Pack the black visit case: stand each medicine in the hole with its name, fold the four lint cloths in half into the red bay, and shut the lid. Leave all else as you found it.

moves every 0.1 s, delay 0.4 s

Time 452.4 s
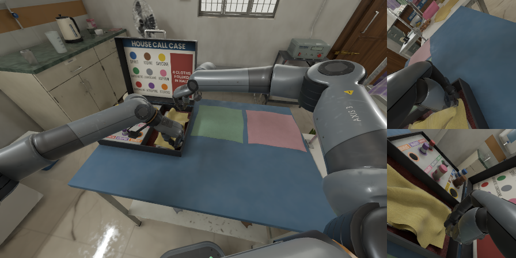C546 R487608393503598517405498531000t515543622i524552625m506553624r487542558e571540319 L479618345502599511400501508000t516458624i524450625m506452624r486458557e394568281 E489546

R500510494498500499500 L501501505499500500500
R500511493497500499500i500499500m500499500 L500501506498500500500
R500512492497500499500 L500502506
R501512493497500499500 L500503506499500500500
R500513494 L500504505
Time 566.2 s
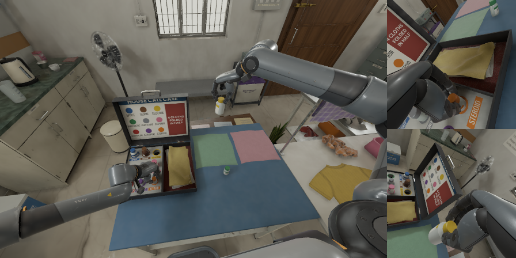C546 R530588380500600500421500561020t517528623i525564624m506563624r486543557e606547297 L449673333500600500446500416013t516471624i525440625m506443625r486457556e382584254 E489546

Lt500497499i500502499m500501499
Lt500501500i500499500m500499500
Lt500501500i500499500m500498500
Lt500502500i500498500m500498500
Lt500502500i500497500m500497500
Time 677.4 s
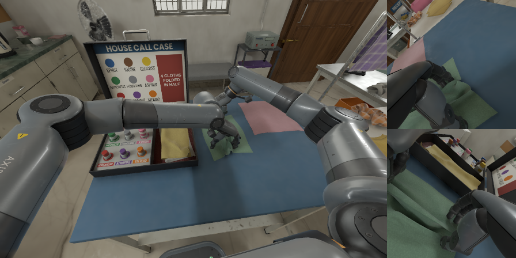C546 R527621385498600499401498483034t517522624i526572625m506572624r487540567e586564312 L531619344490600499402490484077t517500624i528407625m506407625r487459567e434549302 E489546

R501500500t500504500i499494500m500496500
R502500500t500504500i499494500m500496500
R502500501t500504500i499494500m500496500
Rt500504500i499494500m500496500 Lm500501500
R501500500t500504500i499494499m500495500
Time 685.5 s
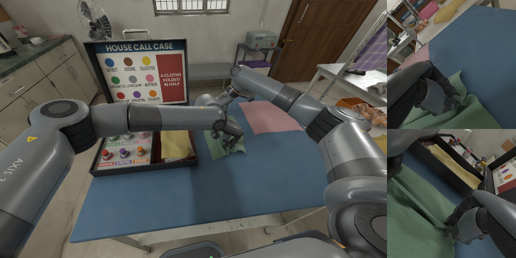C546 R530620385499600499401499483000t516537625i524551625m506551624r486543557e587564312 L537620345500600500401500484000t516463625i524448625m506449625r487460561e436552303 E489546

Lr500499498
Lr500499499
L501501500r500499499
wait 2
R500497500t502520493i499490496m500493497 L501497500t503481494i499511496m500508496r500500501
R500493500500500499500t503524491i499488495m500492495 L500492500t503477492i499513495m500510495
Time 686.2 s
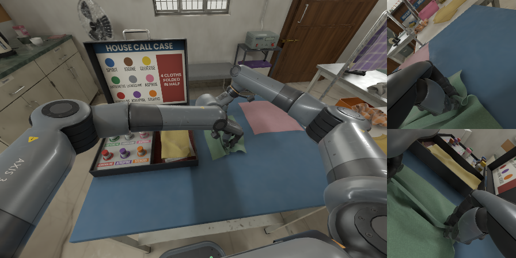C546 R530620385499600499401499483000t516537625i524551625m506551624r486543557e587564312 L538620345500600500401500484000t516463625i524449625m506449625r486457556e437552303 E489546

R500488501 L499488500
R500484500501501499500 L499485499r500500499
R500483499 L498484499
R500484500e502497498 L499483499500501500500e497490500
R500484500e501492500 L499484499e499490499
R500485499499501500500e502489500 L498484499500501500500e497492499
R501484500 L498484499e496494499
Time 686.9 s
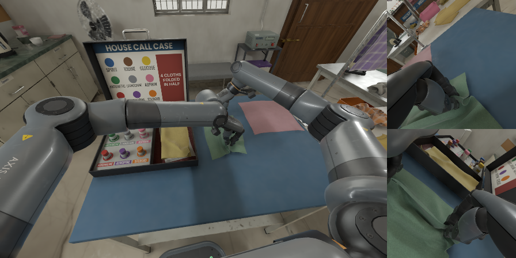C546 R530615385501600500401500484000t516538624i524552625m506551624r486543557e588562312 L537615345500600500401500484000t516463625i524448625m506450625r486457557e436550302 E489546

R500484500 L499484499500501500500e498492499
R500484500500501500500 L499485499
R501484500 L499484499
R501484500 L498484500500501500500
R500485499500501500500 L499485499
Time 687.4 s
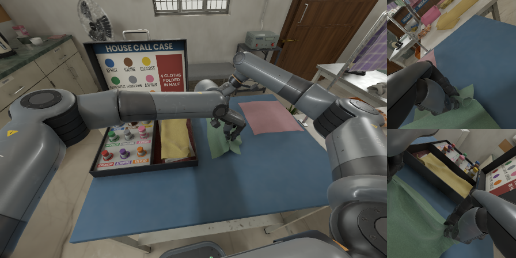C546 R530607385501600499401500485000t516538624i524552625m506551624r486543557e589558311 L537607345500600500401500485000t516463625i524448625m506450625r486457556e434546302 E489546

R499488499 L499488499
R500492500 L500492499
R500496500 L500496500
R500499500
hold
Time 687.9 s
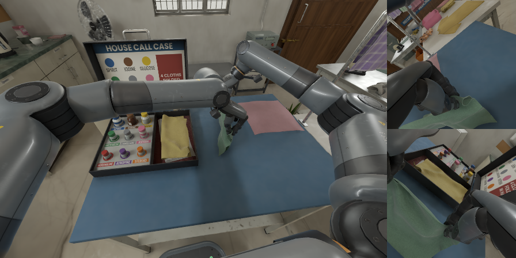C546 R530598385501600500401501486000t516538624i524552625m506551624r486543557e589555311 L536598344500600500401500487000t516463625i524448625m506450625r486457556e433542302 E489546

hold
hold
hold
hold
hold
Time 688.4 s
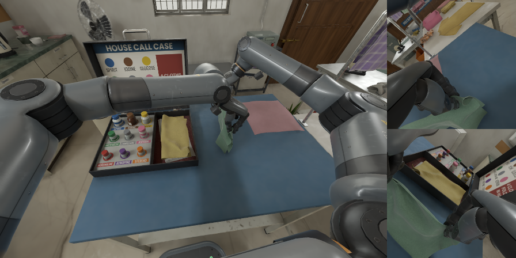C546 R530596385500600500401500486000t516538624i524552625m506551624r486543557e589554311 L536595344500600500401500487000t516463625i524448625m506450625r486457556e433541301 E489546

hold
hold
hold
hold
hold
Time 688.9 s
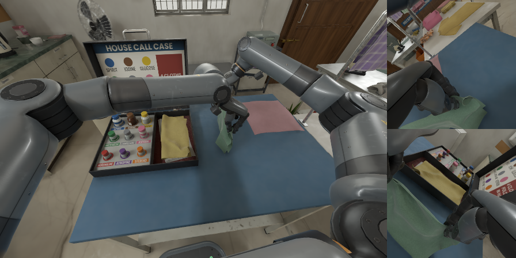C546 R530596385501600500401500486000t516538624i524552625m506551624r486543557e589554311 L536595344500600500401500487000t516463625i524448625m506450625r486457556e433541301 E489546

hold
hold
hold
R499500500 L498500500
R494500500 L493501499
R488501499 L487501499
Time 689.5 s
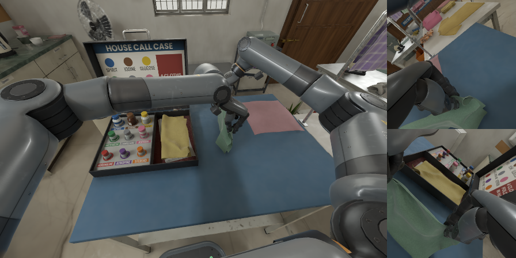C546 R530596385500600500401500486000t516538624i524552625m506551624r486543557e589554311 L536595344500600500401500487000t516463625i524448625m506450625r486457556e433541301 E489546

R482501499 L482501500
R478501499 L478502499
R477502499 L476502499e480500495
R477502499 L476502499e482498495
R478501499 L476502499e482498494
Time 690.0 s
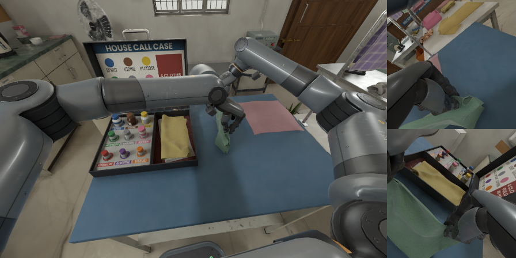C546 R527596385501600499401500486000t516538624i524552625m506551624r486543557e588555312 L532596344500600500401500487000t516463625i524448625m506450625r486457556e430541301 E489546

R478502499 L477502498
R477502499501500501500 L477501498
R476501499e489500505 L476501498
R476501498e489496505 L476501498
R476501497e488500505 L477501497
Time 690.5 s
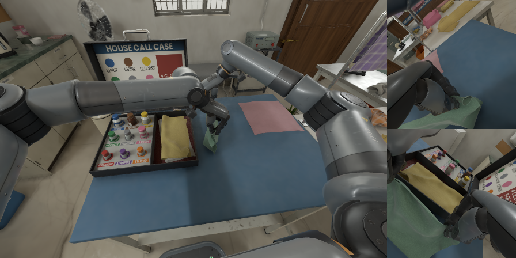C546 R514598384501600499401501486000t516538624i524552625m506551624r486543557e583556315 L519597344500600501401500487000t516463625i524448625m506450625r486457556e419541298 E489546

R476501496e489501504 L477501496
R477501496 L477502496499500500500
R477503496500500497500 L477504497500501497500
R477507497501500494500 L477507497500500494500
R477509497502500492500 L477510496500500492500
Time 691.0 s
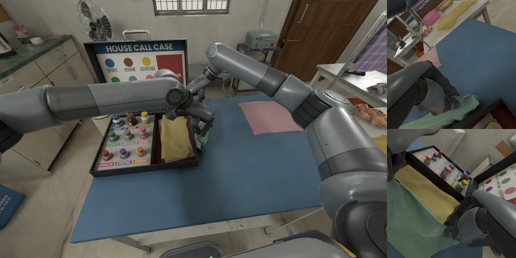C546 R501599384500600500401500486000t516538624i524552625m506551624r486543557e576556318 L506598343500600501401500487000t516463625i524448625m506450625r486457556e408542293 E489546

R477511497502500491500 L477510497501500491500
R478512496502500490500 L478512497501500490500e479513481
R480513497501500490500 L481513497501500490500
R485510498501500493500 L485511498501500492500
R490507498501500495500m500491496 L490507498501500495500
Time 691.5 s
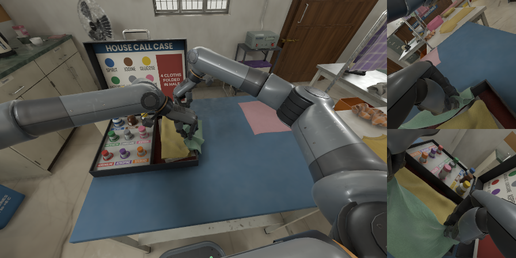C546 R489602382510599501401510486000t516538624i524552625m506551624r486543557e567555321 L493601341510600501401510487000t516463625i524448625m506450625r486457556e396546286 E489546

L497503499
hold
R501500500
L500500500
hold
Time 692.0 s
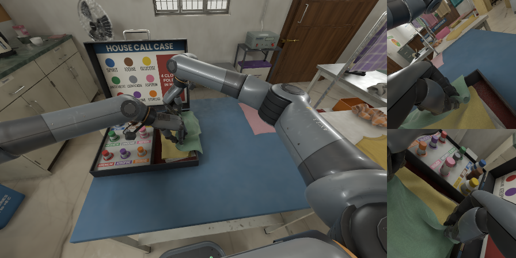C546 R481607381524597503404524486000t516538624i524552625m506551624r486543557e555555323 L485607340524597503404524487000t516463625i524448625m506450625r486457556e388554277 E489546

hold
hold
R500500500 L500500500500500499500
R498501500500500498500 L498501500500500498500
R496503500501500497500 L496502499500500497500
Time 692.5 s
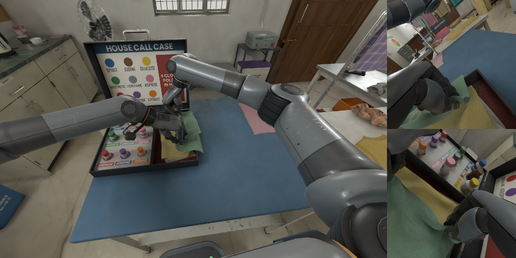C546 R481607381524597503404524487000t516538624i524552625m506550624r486543557e555555323 L485607340524597503404524487000t516463625i524448625m506450625r486457556e387554277 E489546

R494504499501500495500 L494504499501500495500
R493504498501500494500 L493505499501500494500
R492504498501500494500 L492505499501500494500
R492505499501500494500 L492505499501500494500
R492505499501500495500 L493505499500500495500
R493505499501500496500 L493505499500500496500
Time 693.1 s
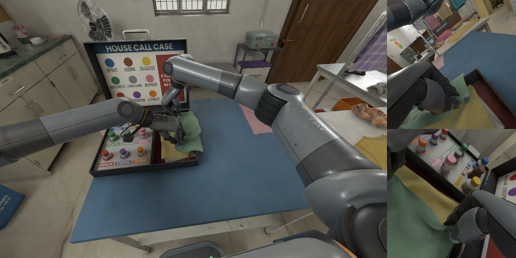C546 R479609381528596503405529487000t516538624i524552625m506550624r486543557e551555323 L484608340528596504405528488000t516463625i524448625m506450625r486457556e386556275 E489546

R493505499501500496500 L493505499501500496500
R493505499501500497500 L494505498500500496500
R494504499501500498500 L495503499500500497500
R496502499500500498500 L497502499
hold
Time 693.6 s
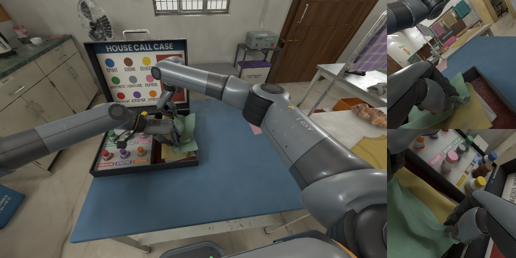C546 R476611380538592505409538487000t516538624i524552625m506550624r486543557e543554323 L480611339538592505408538488000t516463625i524448625m506450625r486457556e383562270 E489546

R500500500 L500500500
hold
L500500500
hold
R499500500 L500496500
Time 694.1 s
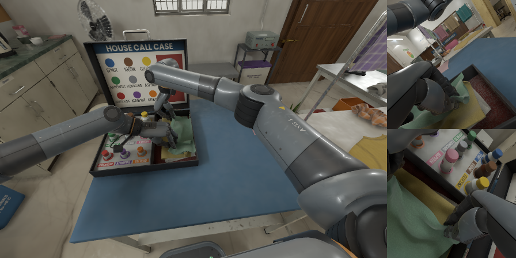C546 R473613380542591505410543488000t516538624i524552625m506550624r486543557e538555322 L478612339542591505410542488000t516463625i524448625m506450625r486457556e382565268 E489546

R498500499 L500492500
R497499499 L499491500
R497499500 L498493499
R497501500 L497497499
R498502499 L496502499e498499497
R498503499 L496506500e498500497
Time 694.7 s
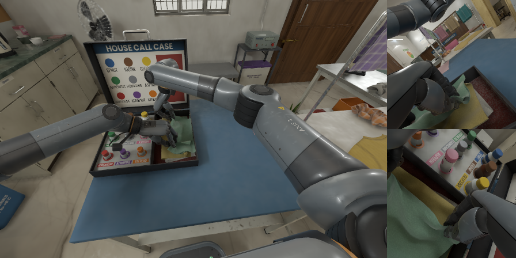C546 R473613380542591505410542488000t516538624i524552625m506550624r486543557e538555322 L477610339542591505410542488000t516463625i524448625m506450625r486457556e382564268 E489546

R498503500 L497508500e500503499
R498503500 L498509499e500504499
R499503500 L499509500e500503499
R500502500 L499507500e500503499
R500501500 L500504500e501502501
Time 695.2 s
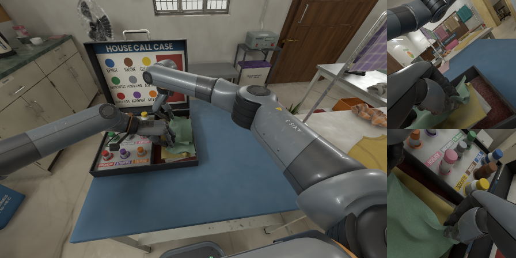C546 R471614379542591505410542488000t516538624i524552625m506550624r486543557e536555322 L476611339542591505410542488000t516463625i524448625m506450625r486457556e381563267 E489546

L500502500
R500500500
hold
hold
R500499500500500502500t502519493i499490496m500494496r500500501 L500499500500500501500t503480493i499511496m500506496r500500501
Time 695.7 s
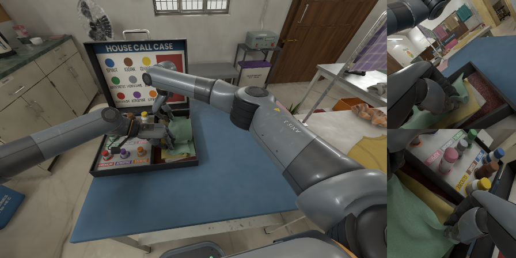C546 R471615380542591505410542488000t516538624i524552625m506550624r486543557e535556321 L475614339542591505410542488000t516463625i524448625m506450625r486457556e381565266 E489546

R500499499499500504500t501505497i500502499m500505499r500499504 L500499500500500504500t502494497i500496501m500495499r500501505
R500498499499500506500t501489499i501513501m500517500r500500507 L500498499499500507500t501510499i501485500m500486499r500502508
R499497500499500508500t500483499i502517500r500498508 L499497499499500508500t501516499i502481499m500481500r500500507
R499497500499500509500t500482500i502517499m500516501r500498506 L499497499499500509500t500517500i502483498m500483501r500501506
R498498499498500509500t500490501i501510499e514501501 L499497499499500509500t500509500i501490499
R498498499498500509500t500497500m500504500 L498497500499500509500i500497500
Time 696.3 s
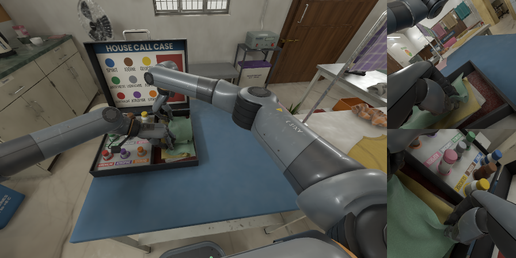C546 R471615379538592505409539487000t516539624i524554625m506553624r487542559e537556322 L475614339538592505408538488000t516462624i524447626m506447624r487458559e382564267 E489546

R498498499499500509500i500501500 L498498500498500509500e503484507
R499498500499500508500 L498499500499500508500
R499498500499500507500 L498499500500500507500
R499499500499500504500
L499499500499500501500
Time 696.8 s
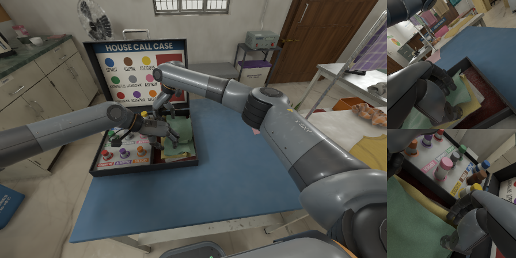C546 R469613379522597503404523487034t517522624i526572625m506572624r487540566e544557323 L473613338522598503403522487034t517478623i526428625m506428625r487460567e382557270 E489546

hold
L500500500500500500500
hold
hold
R501489499500500503500t500502500i500497500m500498500 L501493499500500502500
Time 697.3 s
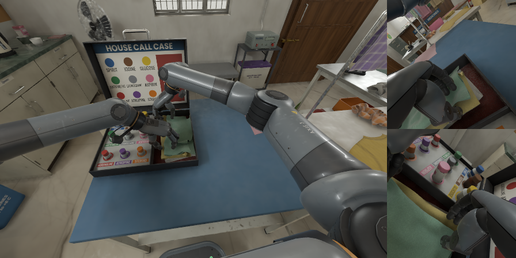C546 R468613379514599501402514486033t517522623i526572625m506571624r487540566e548559323 L472612338514599501402514487034t517478623i526428625m506428625r487460567e384552272 E489546

R502476498499500506500i500499500m500499500 L502485499500500504500
R507465498499500508500t501509499i500496499m500496499r500501498 L503478499500500506500
R512462498499500509500t500501500i500499500m500499500r500501500 L504475498499500507500
R525472499499501506500t500506499i500496499m500497499r500500499 L507476496499500507500
R537486499499501503500t499497501i500500501m500500501r500500502e537496495 L511479494499500506500
R543495499499501502500t500502500i500499500m500499500r500500501 L516484490499500504500
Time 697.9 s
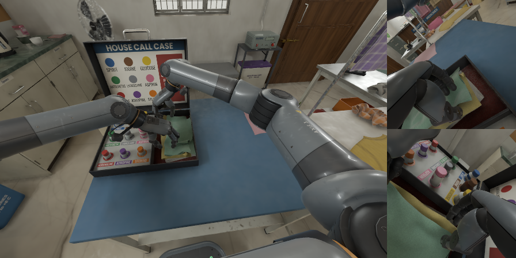C546 R468608379510599501401510486031t517523623i526570625m506570624r487540566e551558323 L473609338511599502402511487034t517478623i526429625m506428625r487460567e384550272 E489546

R545499499t500497501i500501501m500501501r500500501 L520489486
R545501499499501500500 L521492485
R544500499i500501500 L521493485
R544500499500501499500e530496487 L521494485e505494505
R545500499 L520495486e505494505
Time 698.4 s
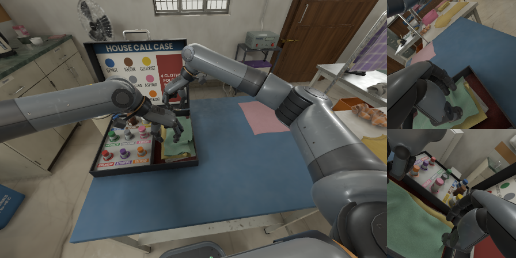C546 R483596378500600500401500488025t517527623i525568625m506568624r487540566e568556320 L477598335500600500401500487034t517478623i526429625m506428625r487460567e387543276 E489546

R545500499499501500500 L515496489e506495505
R544500500499501500500 L510497493
R544500500499501500500 L505498497
R544500499499501500500
R545500499500502500500
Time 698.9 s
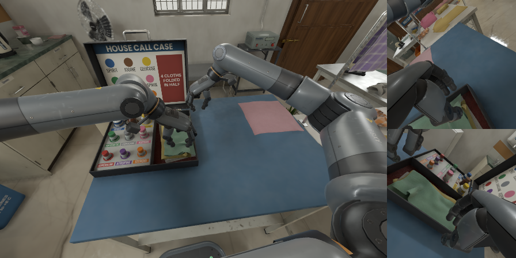C546 R508596377500600501401500490027t517525624i525569625m506569625r487540567e586556313 L489594327500600500401500487034t517478623i526429625m506428625r487460567e390540278 E489546

R545500499e518491485
R544501499
R544501499499501499500
R544505497
R543508495
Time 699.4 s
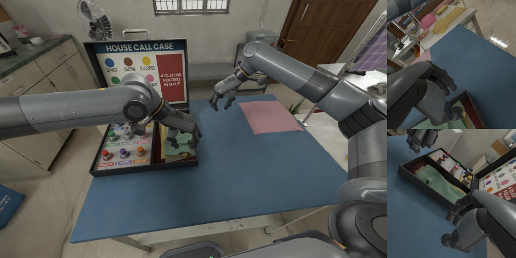C546 R533596377499600500400499492027t517525624i526569625m506569625r487540567e599554304 L492593325500600500401500487034t517478623i526429625m506428625r487460567e391539279 E489546

R543511494
R543512494
R542512493
R540515493
R530524495e504501494
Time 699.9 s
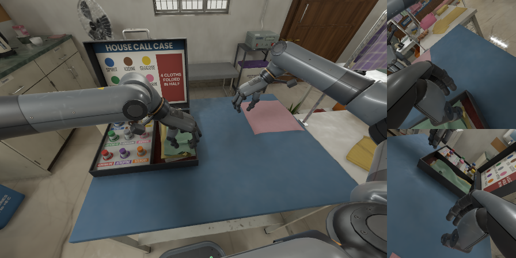C546 R557597375499600500400499493027t517525624i526569625m506569625r487540567e607551296 L492593325500600500401500487034t517478623i526429625m506428625r487460567e390539279 E489546

R519533497
R509530499
R502521500
R499509500
hold
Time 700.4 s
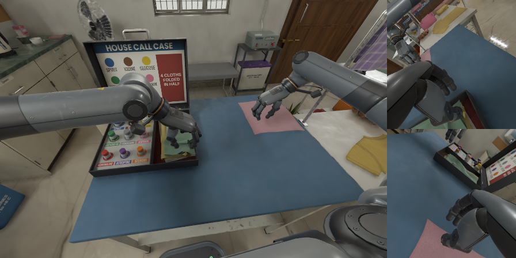C546 R579607371499600500400499493027t517525624i526569625m506569625r487540567e611552290 L492593325500600500401500487034t517478623i526429625m506428625r487460567e390539279 E489546

hold
R500500500
hold
R500502500
R500504500
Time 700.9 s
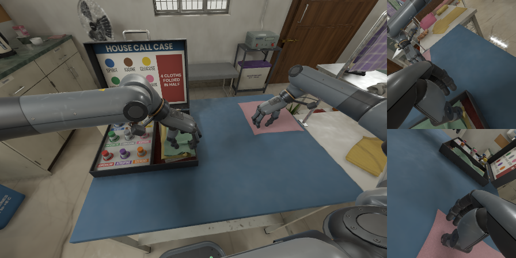C546 R581617371499600500400499493027t517525624i526569625m506569625r487540567e611555290 L492593325500600500401500487034t517478623i526429625m506428625r487460567e390539279 E489546

R500505500
R500507500
R500508499
R500507499
R500505500
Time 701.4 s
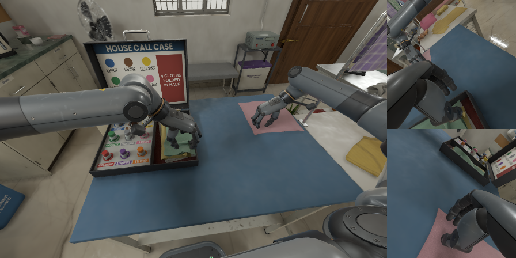C546 R581618371499600500400499493027t517525624i526569625m506569625r487540567e611556290 L492593325500600500401500487034t517478623i526429625m506428625r487460567e390539279 E489546

R500504500
hold
hold
R498503497
R495503494
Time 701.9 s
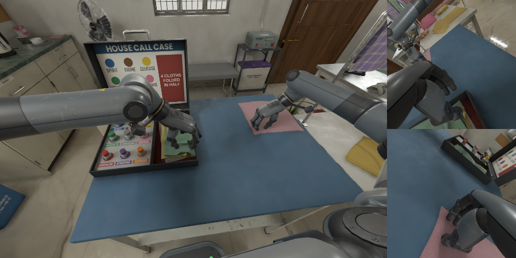C546 R581621371499600500400499493027t517525624i526569625m506569625r487540567e611557291 L492593325500600500401500487034t517478623i526429625m506428625r487460567e390539279 E489546

R491503490
R489503487
R488503486
R488503486t503504499
R488503486t504505499 L500500500
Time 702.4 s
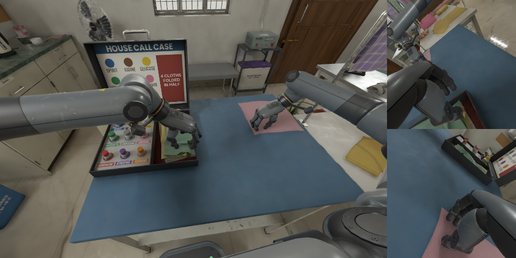C546 R580621370500600500400500494030t515522624i525568624m506568624r487540567e611557289 L492594325500600500401500487034t517478623i526429625m506428625r487460567e390539279 E489546

R488503486t504505499
R488502486t503505499i500502501m500502500
R489502486
R489502487
R488502487t501502500i500504501m500502501
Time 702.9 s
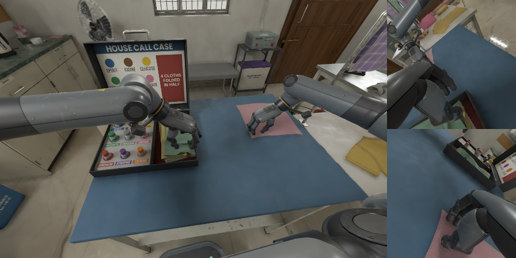C546 R574621363500600500400500494028t516523623i525567624m506568624r487540567e614554285 L492593325500600500401500487034t517478623i526429625m506428625r487460567e390539279 E489546

R488502487t501501501m500501501
R488502487t500500501i501506501
R487502487t500499501
R486503487i500505501
R486503488t500501500i500504501
